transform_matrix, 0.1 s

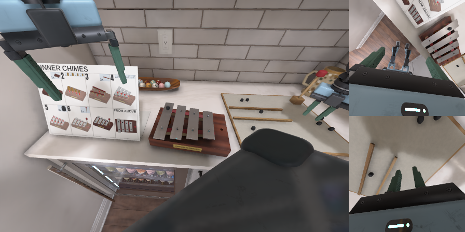R 172 -714 98, 1 1 -100, -98 -18 -1, 30. L 433 -5 317, 0 0 -100, 0 -100 0, 110. Base. Camera 167 -41 437, 61 -36 -71, -51 -86 0
right matrix: 0.177 -0.984 0.007 0.172 -0.984 -0.177 0.008 -0.714 -0.007 -0.008 -1.000 0.098; gripper: 0.030
left matrix: 1.000 0.002 -0.001 0.433 0.002 -1.000 -0.002 -0.005 -0.001 0.002 -1.000 0.317; gripper: 0.110
base: 0.000 0.000 0.000

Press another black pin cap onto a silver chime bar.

right matrix: 0.129 -0.992 0.010 0.137 -0.992 -0.129 0.001 -0.765 0.000 -0.010 -1.000 0.094
left matrix: 1.000 0.002 0.001 0.432 0.002 -1.000 -0.001 -0.005 0.001 0.001 -1.000 0.318
